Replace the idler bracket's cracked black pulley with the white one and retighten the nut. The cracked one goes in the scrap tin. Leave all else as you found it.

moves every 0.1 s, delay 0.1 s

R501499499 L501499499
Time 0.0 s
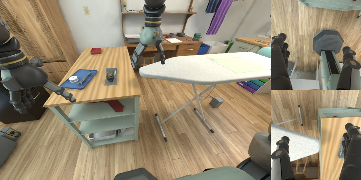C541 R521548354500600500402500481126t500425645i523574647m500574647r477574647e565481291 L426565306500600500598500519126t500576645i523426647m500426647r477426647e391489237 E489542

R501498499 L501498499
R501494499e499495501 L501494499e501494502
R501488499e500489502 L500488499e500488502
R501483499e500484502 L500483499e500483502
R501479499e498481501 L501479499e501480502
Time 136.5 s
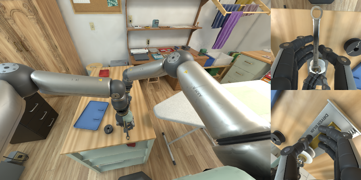C541 R480643359479594472557535575012t500483645i523514647m500513646r477512646e544539329 L491638321506600503401506489009t500514645i523486647m500487647r477488647e420539303 E489542

Rm500515505r500538504
Ri500509502m500516505r500539504 L500499501
Rm500516506 L499499503499501498500
Rm500516506r500539505 L498499504498502497500
Rr500540505 L498500505
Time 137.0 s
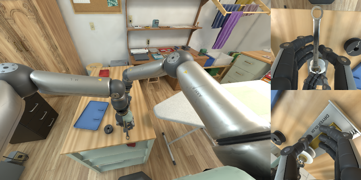C541 R479643359479594472556535575013t500483645i523516648m500514646r477513646e544539329 L491637321507600502401507490009t500514645i523486647m500487647r477488647e419539303 E489542

Ri500508501m500517506 L499500505
Ri500507501 L499500505
Rr500541504 L499500505
L498500505
L499500504
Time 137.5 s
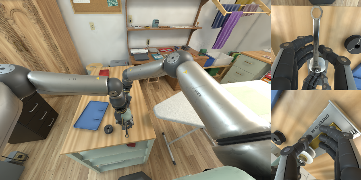C541 R479643359479593471556536575013t500483645i523516647m500514646r477513646e544539329 L490637323509600501401509490009t500514645i523486647m500487647r477488647e418539302 E489542

Ri500506501m500518506r500542504 L500500503
hold
Rm500518507
Ri500505501
Rm500519507
hold
Ri500504501m500520507 L501501501i500505498
hold
Rm500521507r500543504
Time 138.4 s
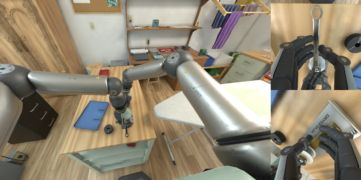C541 R479643359479593471556536575012t500483645i523516647m500514646r477513646e544539329 L489638324509600501401509490009t500514645i523486647m500488647r477488647e418540302 E489542

hold
Ri500503501
Rm500522507 L500500501500501500500t500491496i500505498m500507498
L496500500500507500500t500488495i500507497m500508497r500506498
Ri500502501 L491500500500514499500
Rm500523507 L488500500500517499500t500487495e490494495
Rr500544504 L487500501499518499500e491493495
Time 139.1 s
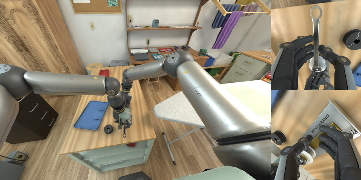C541 R479643359478593471556536574012t500483645i523516647m500514646r477513646e544539329 L487637324510600500401510504008t500514645i523486646m500488647r477489646e416539301 E489542

Ri500501500m500524507 L487501502499518499500i500508497m500508497
L487501503500517500500t500488495
Rr500544503 L487500504500517500500
L488500504500517499500
Ri500500499m500525506 L488500506499517499500
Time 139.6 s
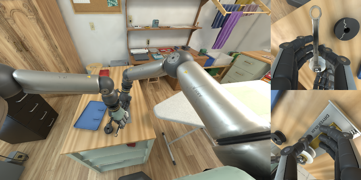C541 R479643359478593471556536574013t500483645i523516647m500514646r477513646e544539329 L480638324510599496408511537008t500514645i523486647m500487647r477489647e411537299 E489542

L488500507499517500500
Rr500544503 L488501507500517500500
Ri500499500m500526506 L489501508500517499500
L489500509499517499500e502493499
L489500510499516500500
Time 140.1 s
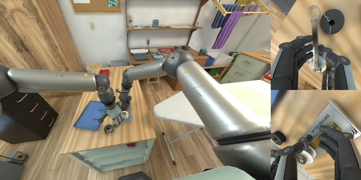C541 R479643359478593471556536574013t500483645i523516646m500514646r477514646e544539329 L474638327510599492425513564008t500513644i523485647m500487647r477489647e409535298 E489542

Rr500544503 L491500511500515500500t500490496i500511496m500510496
Rm500526506 L491500511500515500500
L491500512500515500500
Rm500527506r500544503 L492500512500514500500
L493500512500513500500
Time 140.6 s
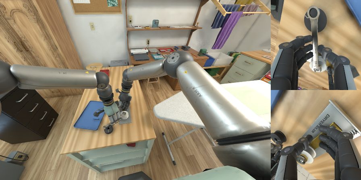C541 R479643359478593471556536574013t500483645i523515646m500514646r477514646e544539329 L470638331508599488447514583008t500513644i523484647m500486647r477488647e412532298 E489542

L494500512500512500500
L495500512500511500500
L495500512500511500500
Rm500527506r500544503 L495500513500511500500i500514494m500512495
L496500514500511500500
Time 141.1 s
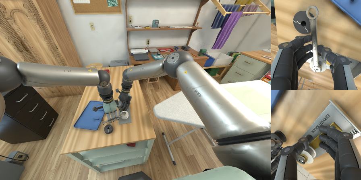C541 R479643359478593471556536574013t500483645i523515646m500515646r477514646e544540329 L467638335506599485467516593008t500512644i523483647m500486648r477488647e415531299 E489542

L497500514500511500500
L497500514500511500500
Rm500527506 L498500515500511500500e516494503
L498499515500512501500e517494503
Rm500528506 L499499516500512501500e515497503
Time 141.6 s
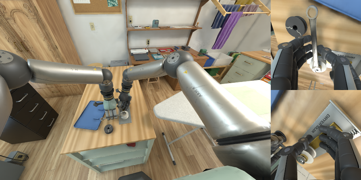C541 R479643359478593472556536574014t500483645i523515646m500515646r477515646e544539329 L466638339502598482487518598008t500511644i523482647m500485648r477487647e421529301 E489542

L499500516500511500500t500493497i500515494m500513495r500508497e515497503
L500500515501511500500e514498503
L501499515501511500500e512501503
Rr500542503 L501499512501507500500e508503503
Rm500526506r500541503
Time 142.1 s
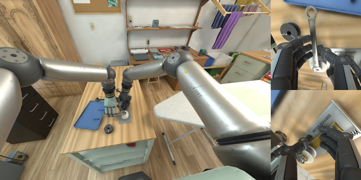C541 R479643360478593472556536574015t500483645i523515646m500516647r477516646e544539329 L465638343499598481507519598008t500511644i523482647m500485648r477487647e428529303 E489542

hold
Rr500540503 L502500507501500500500
Lt500494498i500513496m500512496r500507498
Rm500525505 L501499506502499500500t500495498m500511496
Rr500539503 L501499504503498500500t500496498i500512496r500506498
Rm500525506 L502500503503497500500i500514495m500512496
Rr500539504 L502500502502497500500t500497499i500515495r500506498
